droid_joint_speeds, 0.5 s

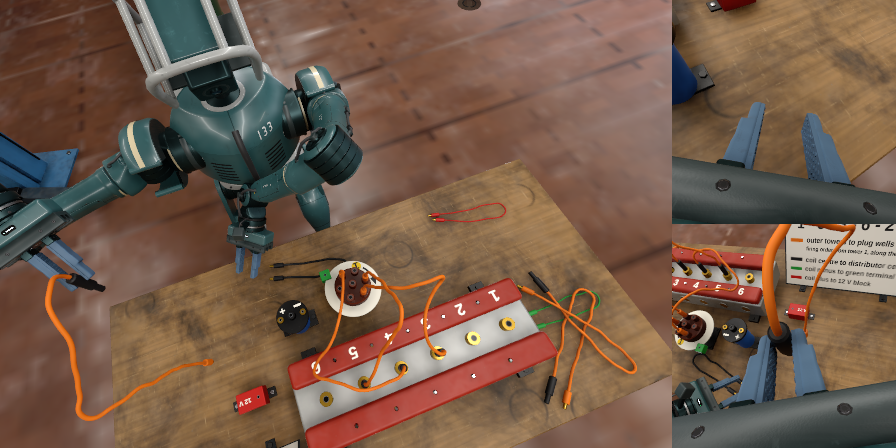R joints 91 70 -27 118 101 -101 27, 377 -294 1249, 68 32 -66, 41 -91 -1, 15. L joints 119 -9 -120 129 37 -64 122, 327 -113 917, 61 -46 -65, -65 -76 -7, 35. Torso joints 344. Base. Camera 661 78 1711, -42 9 -90, 34 94 -7

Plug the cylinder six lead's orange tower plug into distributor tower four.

[0.01, 0.00, 0.00, -0.01, 0.00, 0.00, -0.02, 1.00, 0.00, 0.00, 0.00, 0.00, 0.00, 0.00, 0.00, 0.69, 0.000, 0.000, 0.000, 0.000]
